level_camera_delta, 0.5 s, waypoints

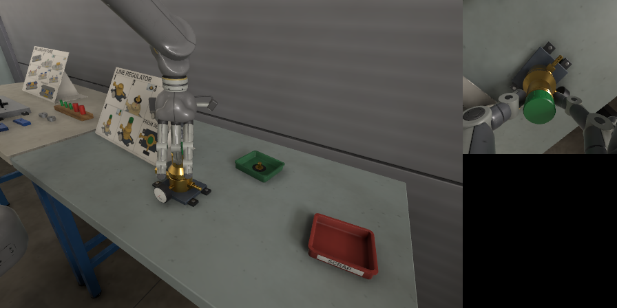R -129 313 558, 0 100 0, 11 0 -99, 38, tips 0 -32 176, 30 121 159, 0 29 178, -30 119 162. Base. Camera 441, 3 49 87, 100 -5 0

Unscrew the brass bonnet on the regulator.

R500499499501413500484t500532486i500485510m500454476r500489507 B500500500
